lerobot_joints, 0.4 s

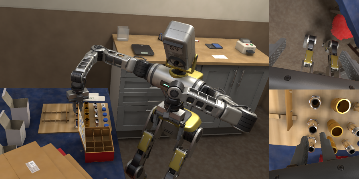R joints 112 81 -116 109 -88 85 -39, 377 -404 100, 0 0 -100, -91 41 0, 24. L joints 111 42 -85 110 -68 102 -109, 376 148 263, 0 0 -100, 0 -100 0, 110. Torso joints 364. Base. Camera 1248 521 995, -72 -47 -50, -59 80 11
{"right_j1.pos": 112.2, "right_j2.pos": 81.5, "right_j3.pos": -116.0, "right_j4.pos": 108.6, "right_j5.pos": -88.1, "right_j6.pos": 85.1, "right_j7.pos": -39.5, "right_grip.pos": 22, "left_j1.pos": 111.2, "left_j2.pos": 42.0, "left_j3.pos": -85.0, "left_j4.pos": 110.2, "left_j5.pos": -68.2, "left_j6.pos": 102.1, "left_j7.pos": -108.7, "left_grip.pos": 100, "t1.pos": 363.8, "forward.pos": 0.0, "left.pos": 0.0, "turn_left.pos": 0.0}

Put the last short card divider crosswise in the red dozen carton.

{"right_j1.pos": 110.1, "right_j2.pos": 81.0, "right_j3.pos": -114.9, "right_j4.pos": 96.3, "right_j5.pos": -87.5, "right_j6.pos": 84.8, "right_j7.pos": -35.2, "right_grip.pos": 22, "left_j1.pos": 111.2, "left_j2.pos": 42.0, "left_j3.pos": -85.0, "left_j4.pos": 110.1, "left_j5.pos": -68.2, "left_j6.pos": 102.1, "left_j7.pos": -108.7, "left_grip.pos": 100, "t1.pos": 363.8, "forward.pos": -0.2, "left.pos": 0.0, "turn_left.pos": 0.0}
